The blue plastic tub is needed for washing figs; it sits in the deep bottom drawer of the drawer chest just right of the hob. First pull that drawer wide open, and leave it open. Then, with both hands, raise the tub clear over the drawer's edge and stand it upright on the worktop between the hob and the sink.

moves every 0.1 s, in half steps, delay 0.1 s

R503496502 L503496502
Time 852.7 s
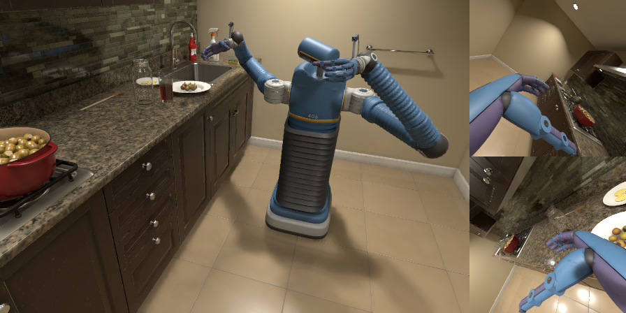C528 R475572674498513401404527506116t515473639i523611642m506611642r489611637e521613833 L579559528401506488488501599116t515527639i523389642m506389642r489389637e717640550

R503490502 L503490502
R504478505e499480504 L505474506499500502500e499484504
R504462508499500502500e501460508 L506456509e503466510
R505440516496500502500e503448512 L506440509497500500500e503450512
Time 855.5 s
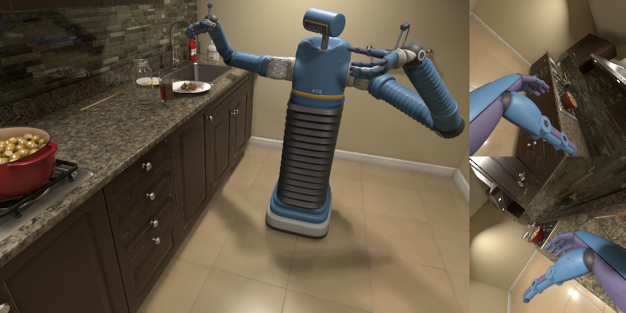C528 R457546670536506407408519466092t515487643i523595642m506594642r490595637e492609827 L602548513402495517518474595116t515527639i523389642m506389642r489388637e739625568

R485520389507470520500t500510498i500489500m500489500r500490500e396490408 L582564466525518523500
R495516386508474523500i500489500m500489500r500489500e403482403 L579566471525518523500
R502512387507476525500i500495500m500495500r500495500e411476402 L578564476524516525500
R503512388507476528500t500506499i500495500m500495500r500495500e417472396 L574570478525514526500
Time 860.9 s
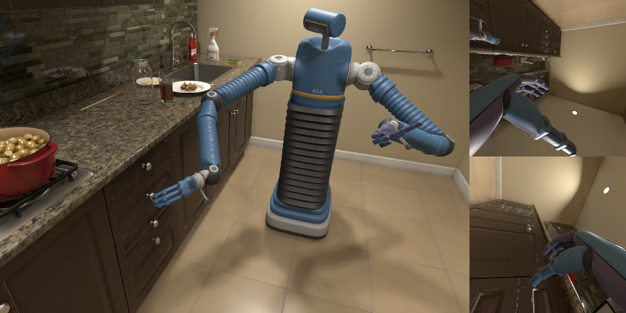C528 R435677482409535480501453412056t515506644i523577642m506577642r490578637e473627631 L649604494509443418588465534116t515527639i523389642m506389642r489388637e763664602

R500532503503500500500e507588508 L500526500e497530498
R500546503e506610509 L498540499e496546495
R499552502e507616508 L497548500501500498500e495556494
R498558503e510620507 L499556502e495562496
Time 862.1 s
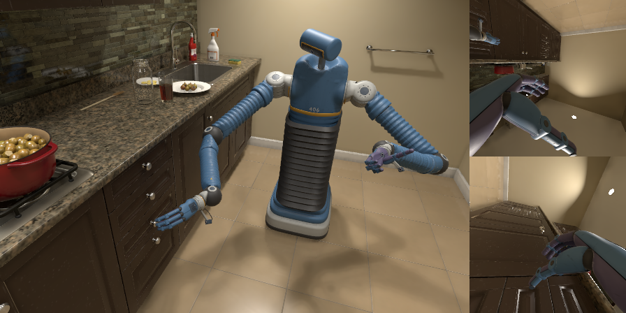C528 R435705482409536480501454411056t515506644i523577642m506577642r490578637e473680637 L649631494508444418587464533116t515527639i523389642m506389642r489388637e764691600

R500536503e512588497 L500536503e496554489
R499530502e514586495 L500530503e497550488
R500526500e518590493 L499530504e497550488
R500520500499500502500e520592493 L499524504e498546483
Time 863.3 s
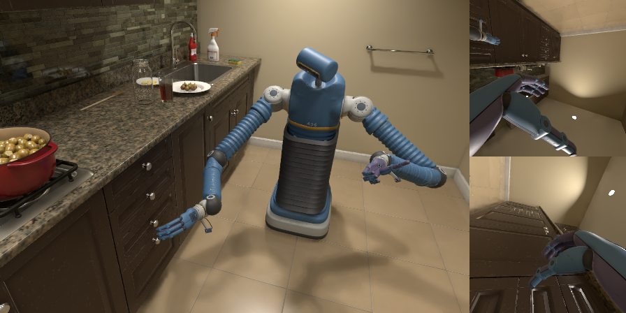C528 R435716482409535480501453412056t515506644i523577642m506577642r490578637e478715637 L649643494508443418587465533116t515527639i523389642m506389642r489388637e765707595

R494548538506506499500
R492578561510510500500
R492588568511512498500
R492586568512512497500e499532539 L499496502
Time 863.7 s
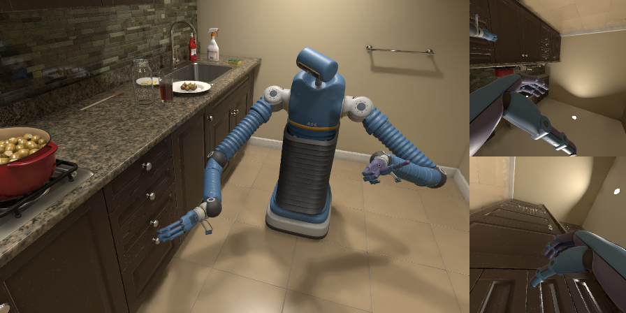C528 R434725489408536484498457410056t515506644i523577642m506577642r490578637e478719642 L649643494508443418587465533116t515527639i523389642m506389642r489388637e765707595

R493586567514512498500e500528537
R490586567516514499500e504528535
R492584568516514499500e507528530
R490584570517516498500
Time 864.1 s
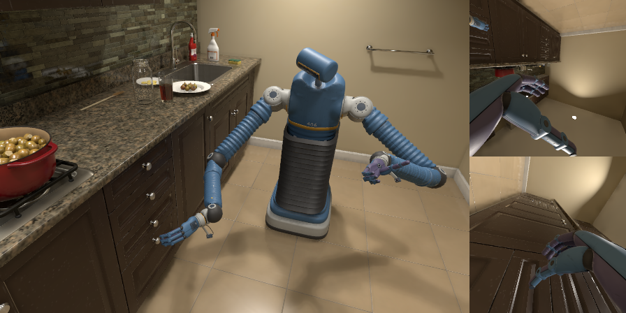C528 R432743504408538496489466407056t515506644i523577642m506577642r490578637e477725651 L649642494508443418587465534116t515527639i523389642m506389642r489388637e765708595

R490580570517516498500
R491574563517516498500
R491558553517516498500
R494540538514514498500
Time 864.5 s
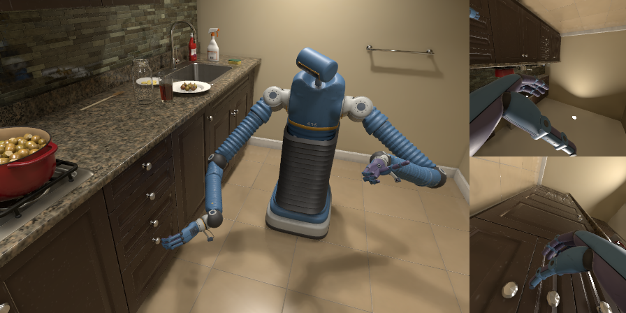C528 R430761519409539511479477405056t515506644i523577642m506577642r490578637e478731658 L649643494508443418587465533116t515527639i523389642m506389642r489388637e765708595

R496528529511510498500
R499518519507506498500
R498504509
hold
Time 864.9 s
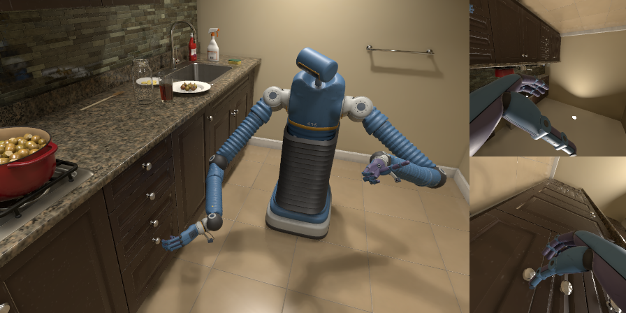C528 R428768526410539521472485405056t515506644i523577642m506577642r490578637e480733659 L649643494508443418587465533116t515527639i523389642m506389642r489388637e765708595

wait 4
R503496500
hold
hold
hold
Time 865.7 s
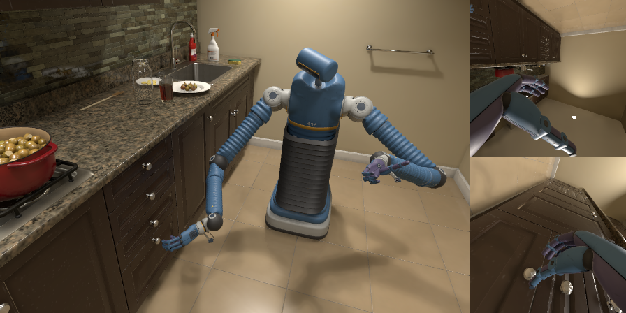C528 R429768526410539521471486405056t515506644i523577642m506577642r490578637e480733659 L649643494508443418587465533116t515527639i523389642m506389642r489388637e765708595

R464510515502500501500e489492504
R431520529e479488515
R425522531e482490514
R445518521e491494506
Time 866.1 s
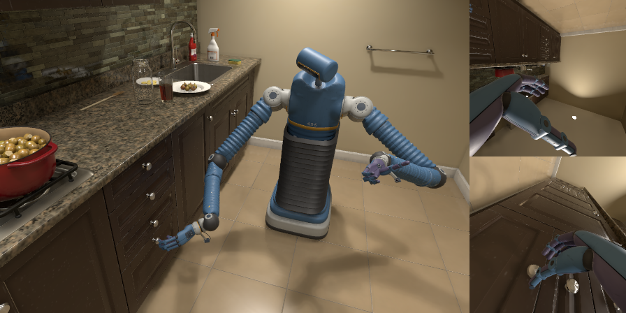C528 R422770528410538522471486405056t515506644i523577642m506577642r490578637e477731661 L649643494508443418587465533116t515527639i523389642m506389642r489388637e765708595

R463512513 L500496503
R474508508
R486502505
R493498502
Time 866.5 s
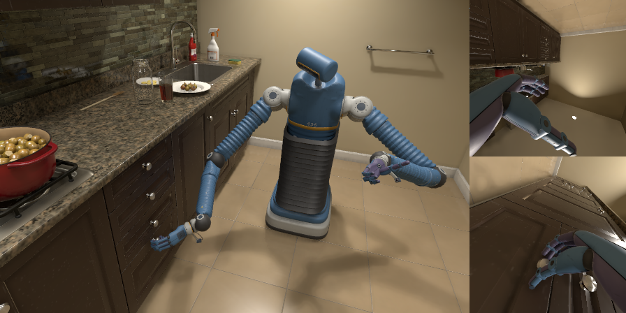C528 R413774531410538522471486405056t515506644i523577642m506577642r490578637e475730663 L649643494508443418587465533116t515527639i523389642m506389642r489388637e765708596

hold
Rt500504500i500497500m500497500r500497500
Rt499500500i500496500m500495500r500495500
Ri500496500
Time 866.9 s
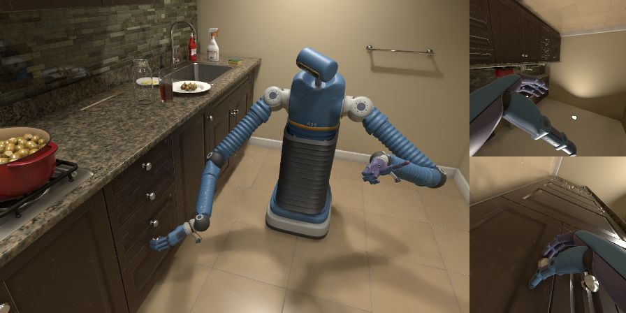C528 R412774531410538521472486405053t515507644i523576642m506575642r490577637e475730663 L649643494508443418587465533116t515527639i523389642m506389642r489388637e765708595

Ri500496500m500495500r500495500
R498496503i500496500m500495500r500496500
Ri500496500r500496500
Ri500496500m500495500r500496500
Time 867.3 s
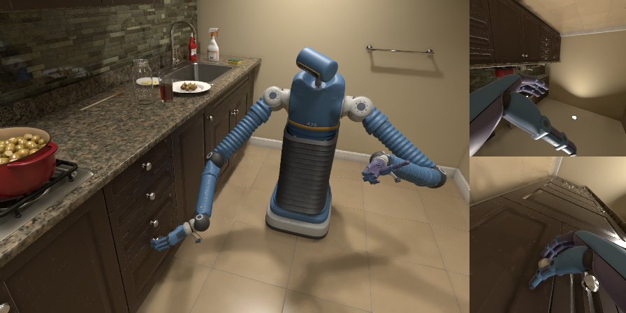C528 R412774531410538521472486405048t515506644i523570642m506569642r490571637e475730663 L649643494508443418587465533116t515527639i523389642m506389642r489388637e765708595

Ri500496500m500495500r499496500
Ri500496500r499496501
Ri500496500m500495500r500496501
Ri500496500m500495500r500496500
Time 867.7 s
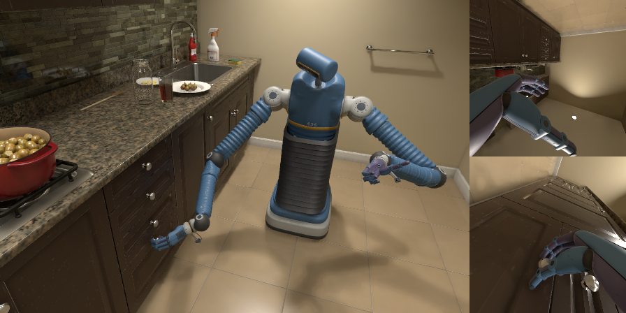C528 R412774531410538521472486405043t515506644i523565642m506563642r489568637e475730663 L649643494508443418587465533116t515527639i523389642m506389642r489388637e765708595

Ri500496500r500495500
Ri500496500m500495500r500495500
Ri500501500m500495500r500496500
Rm500495500r500495500
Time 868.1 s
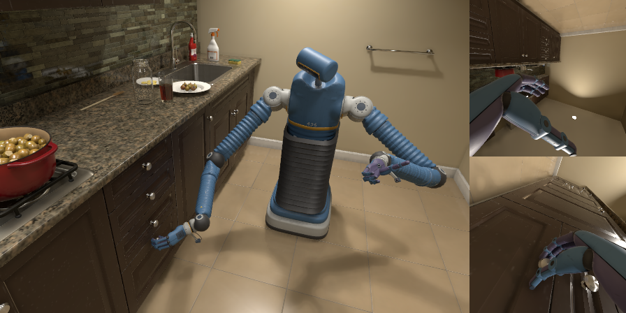C528 R412774531410538521472486405039t515506644i523562642m506559643r490562637e475730663 L649643494508443418587465533116t515527639i523389642m506389642r489388637e765708595

Rm500494499r500496500
Rm500498499r500496500
Rt501513502i499493498m500495497r500496501
Rt501527502i498487496m500492496
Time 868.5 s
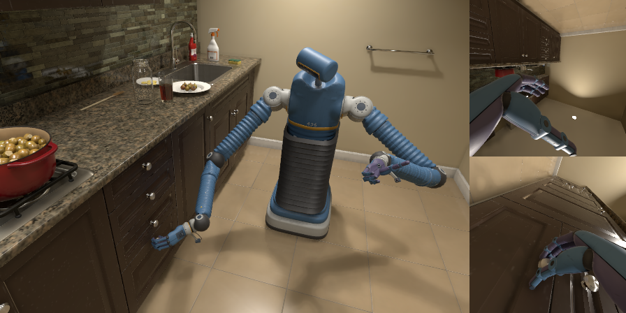C528 R412774531410538521472486405039t515506644i523563642m506557643r490558637e475730663 L649643494508443418587465533116t515527639i523389642m506389642r489388637e765708595

Rt501536501i498483494m499489495
Ri498484494m499488494
Rt501531499i498481493m499485493r499497500
Rm500484493r500496500
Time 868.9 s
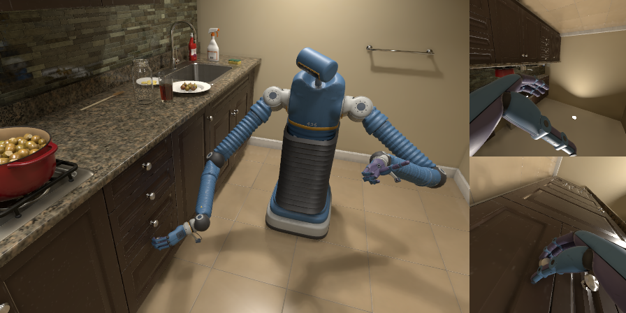C528 R412774531410538521472486405028t515516646i523561641m505557643r490555638e475730663 L649643494508443418587465533116t515527639i523389642m506389642r489388637e765708595

R497496500500502500500
Rr500499500
R500496500
R514496495
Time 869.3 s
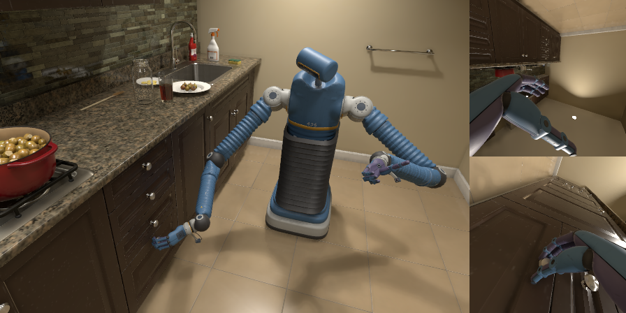C528 R412774531410538521472486405028t515515646i524559642m506557643r490552637e475730663 L649643494508443418587465533116t515527639i523389642m506389642r489388637e765707595

R533496489
R556496482
R576494474t501528498i496479492m500479490r500497500
R598494468e537518467 L502496501
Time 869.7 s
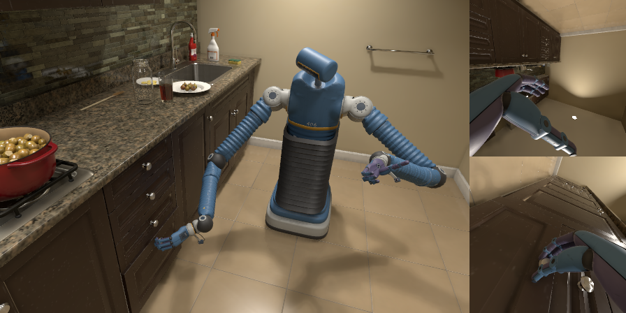C528 R418774530410538522471486405026t514518646i524560642m506558644r489552637e477732662 L649643494508443418587465533116t515527639i523389642m506389642r489388637e765708595

R609494464e543520462
R615496463e549522457
R619496461t501531499i497481492m499481491e553522455
R620496462e557520453 L500496503
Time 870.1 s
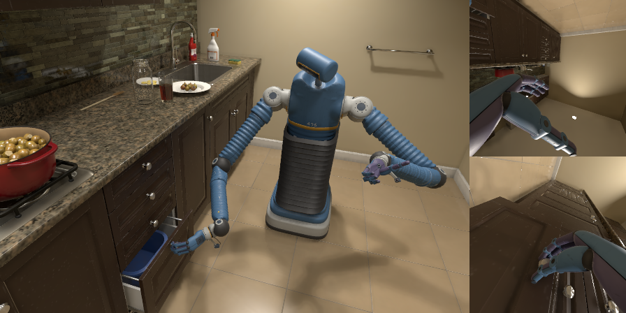C528 R440774523410538522471486405026t515516645i523559642m507557644r489549637e484735656 L649643494508443418587465534116t515527639i523389642m506389642r489388637e765708595

R620496462e560518452
R619496461e564516450
R619496461e565514449
R617496463e568512448 L499496502
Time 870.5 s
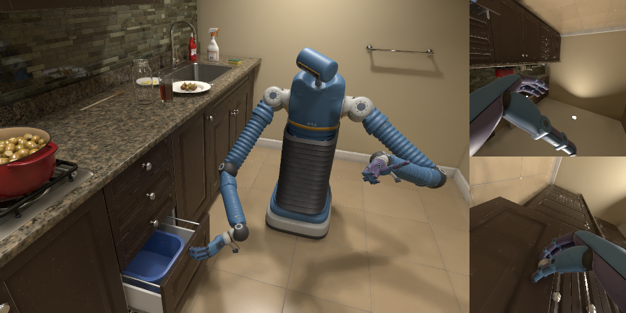C528 R463774516410538522471486405025t515518646i523559642m506557645r489549637e495739648 L649643494508443418587465533116t515527639i523389642m506389642r489388637e765708595

R617496463e571508448
R619496461e575506446
R620496462i497481492m499480490e578504446
R620496462e578502446
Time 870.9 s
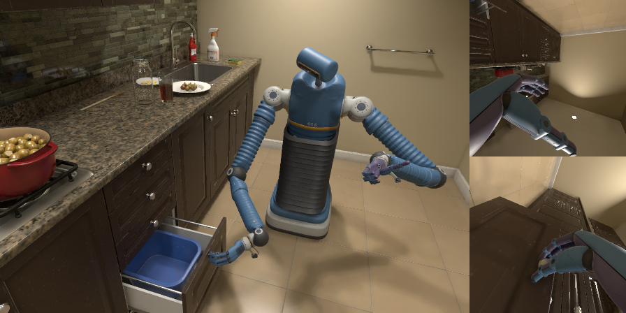C528 R486774509410538522471486405025t515518646i523558642m506556645r489549637e508741639 L649643494508443418587465534116t515527639i523389642m506389642r489388637e765708595

R617496463e580496445
R617496463e585494446
R616494464e585490446
R607494467
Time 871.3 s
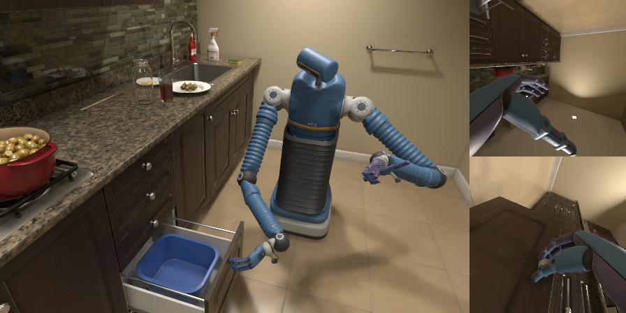C528 R510774502410538522471486405024t515518646i524558642m506556645r489549637e523741630 L649643494508443418587465534116t515527639i523389642m506389642r489388637e765708595

R591496471
R571496478
R555494483
R541494488
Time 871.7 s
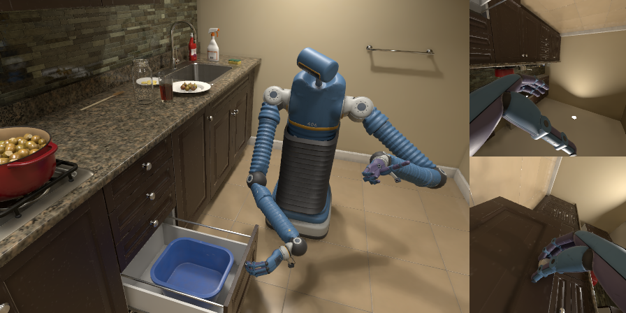C528 R527774496410538522471486405024t515518646i524558642m506556645r489549637e537739622 L649643494508443418587465534116t515527639i523389642m506389642r489388637e765708595

R532496491
hold
hold
hold
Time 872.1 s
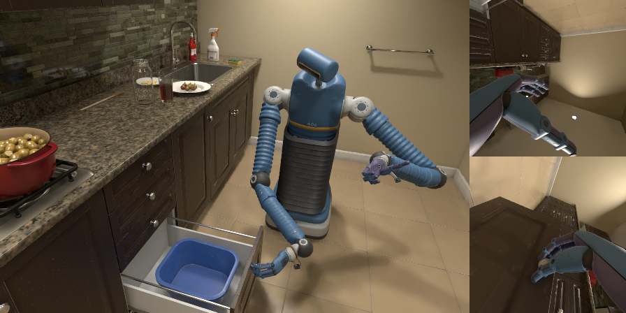C528 R532774495410538522471486405024t515518646i524558642m506556645r489549637e542738620 L649643494508443418587465533116t515527639i523389642m506389642r489388637e765708595

R502496501t501522499i497487495m499485493
Rt500507500i499495499m500495498
Rt500499500i500501500m501500500
Rm501500500r500501500
R500496500t500501500i500500499m500500499r500502500
Rt500501500i500500499m500500499r500502500
Rt500498500i500502499m500502499r500504500
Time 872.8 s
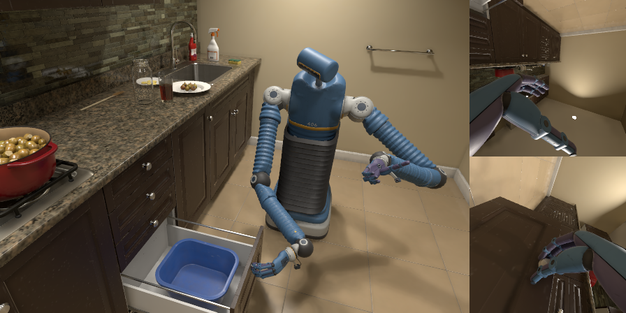C528 R532774495410538522471486405030t515515646i524560643m506558646r489550638e542738620 L649643494508443418587465533116t515527639i523389642m506389642r489388637e765708595

Rt500493500i499508500m500507498r500508500
Rt500487498i500516500m500510497r500514500
Rt500482496i499515500m500519497r500519500
Rt500490497i499508500m500515498r500513500
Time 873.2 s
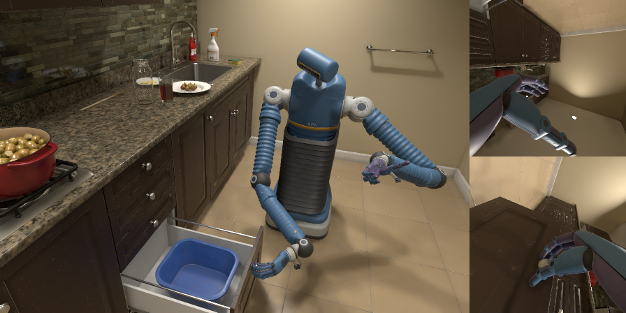C528 R532774495410538522471486405044t515508645i524569642m506565643r489559637e542738619 L649643494508443418587465533116t515527639i523389642m506389642r489388637e765708595

Rt500498499m500508500r500512500
Rt500503500m500500501
Rt500504501
Rm500498500
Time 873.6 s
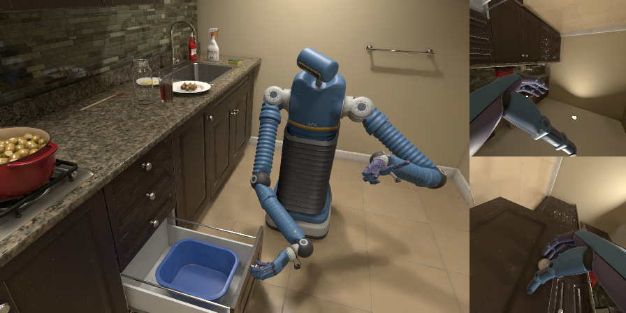C528 R532774495410538522471486405064t515499643i523577642m506579642r489576638e542738619 L649643494508443418587465533116t515527639i523389642m506389642r489388637e765708595

Rt500503501
Rt500503500
Rt500503500
Rt500503500
hold
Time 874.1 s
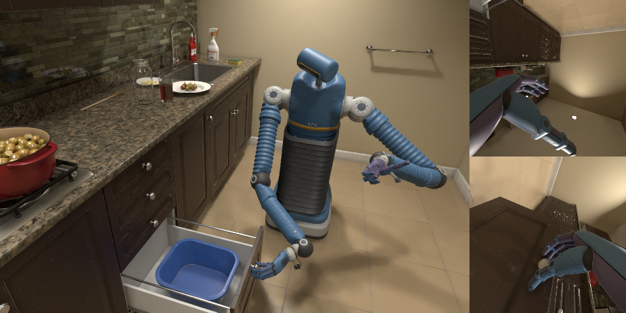C528 R532774495410538522471486405058t515504643i523577642m506577642r489577638e542738619 L649643494508443418587465533116t515527639i523389642m506389642r489388637e765708595

hold
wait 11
R504494501
R525484496
R544466491498500499500e522478474 L495500504502500501500t500499501i500502500m500502500r500502500
